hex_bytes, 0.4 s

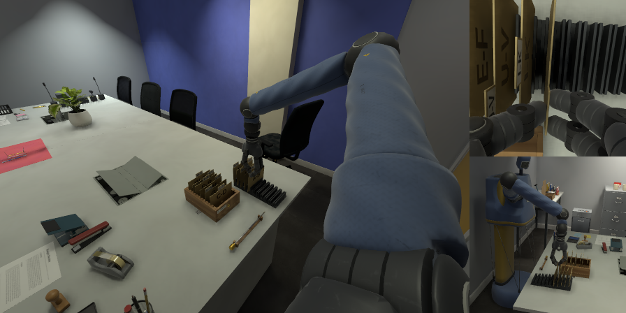R 88 593 822, 3 100 -2, 76 -4 -65, 0, tips 0 -11 176, 15 9 177, -15 8 178. Base. Head -44 31. Camera 1490, 0 52 86, 100 0 0

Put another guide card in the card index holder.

7FF81F5C1800800800FEF80086C7BB8007B17D58007A67D4800800800800800
